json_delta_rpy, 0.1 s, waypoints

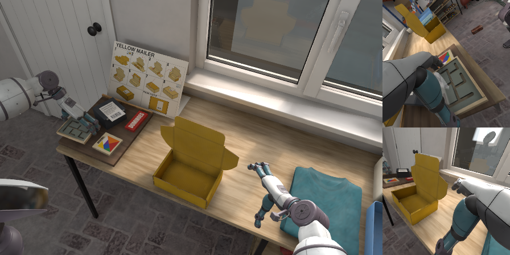R 692 -384 931, 0 50 -87, 87 42 24, 119, tips 21 -45 130, 30 159 131, 5 160 132. L 739 454 835, 7 2 -100, -5 100 2, 119, tips 21 25 145, 30 -141 146, 6 -141 146. Base. Camera 101 -394 1895, 61 27 -75, 43 -90 3

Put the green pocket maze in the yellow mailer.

{"right": {"position": {"x": 0.2, "y": 0.0, "z": 0.2}, "thumb": {"thumb_x": 0.4, "thumb_y": 0.1, "thumb_z": 0.1}, "index": {"index_x": -0.1, "index_y": -0.1, "index_z": -0.3}, "middle": {"middle_x": 0.1, "middle_y": 0.2, "middle_z": -0.1}}, "left": {"position": {"x": 0.6, "y": -17.1, "z": 48.0}, "rotation": {"roll": 0.1, "pitch": 0.0, "yaw": 0.0}, "thumb": {"thumb_x": 0.3, "thumb_y": -11.8, "thumb_z": 3.8}, "index": {"index_x": -0.8, "index_y": 9.3, "index_z": 3.3}, "middle": {"middle_x": 0.0, "middle_y": 3.3, "middle_z": 0.7}}, "base": {"forward": 0.0, "left": -0.4, "turn_left": 0.0}}
